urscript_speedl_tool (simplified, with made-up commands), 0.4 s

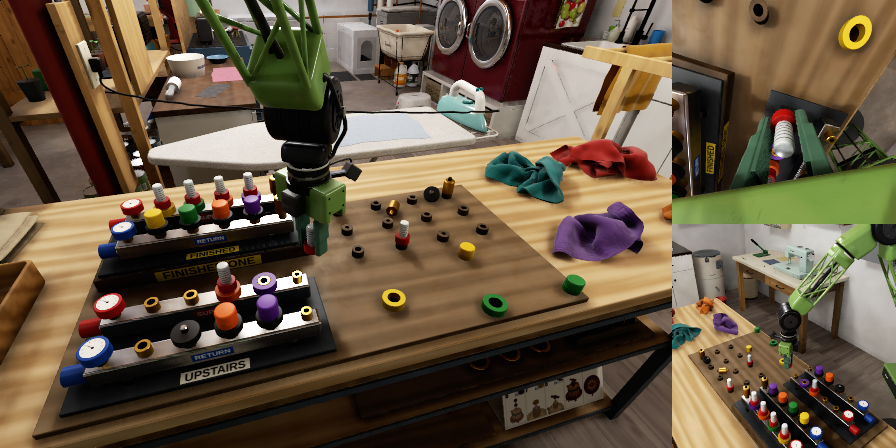R -42 395 473, 0 100 -1, 74 -1 -67, 29. Base. Camera 1367, 0 59 81, 100 0 0

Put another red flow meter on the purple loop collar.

speedl(in_tool([-0.181, -0.080, 0.008, -0.01, -0.02, -0.48]), a=5)
rq_move(208)
set_base([0.000, 0.000, 0.000])
